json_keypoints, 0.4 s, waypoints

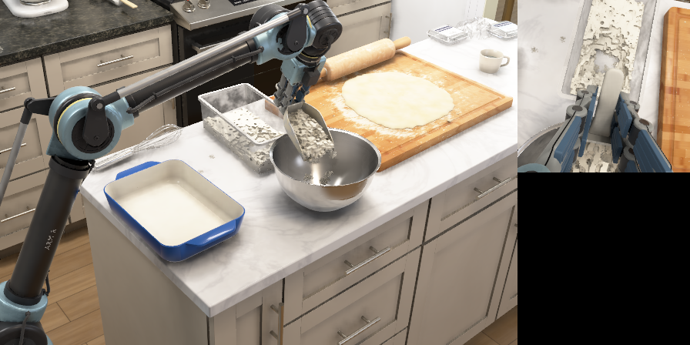R 800 -524 200, 31 27 -91, 66 -75 0, 24. Camera -743 -671 1005, 83 12 -55, 14 -99 1
{"arm": {"points": [763.7, -557.3, 309.2, 786.0, -508.2, 199.8, 814.9, -540.7, 199.7]}}

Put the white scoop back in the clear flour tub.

{"arm": {"points": [717.1, -598.1, 298.5, 769.0, -538.2, 207.8, 782.3, -553.1, 207.7]}}
